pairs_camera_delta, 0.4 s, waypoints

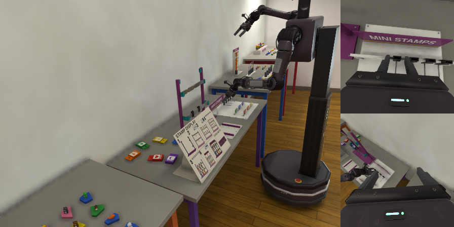R 621 -723 2079, -66 71 22, -13 -41 90, 110. L 477 -118 1989, -39 66 64, 56 -38 74, 41. Base. Camera 800, -11 -91 -39

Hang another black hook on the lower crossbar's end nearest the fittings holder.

R: position x=+0 y=+0 z=+0 rotation rx=-0.2 ry=+0.1 rz=-0.3 | L: position x=+0 y=+0 z=+0 rotation rx=-0.1 ry=+0.3 rz=+0.0 grip=-40 | base forward=+0 left=+0 turn_left=+0.0
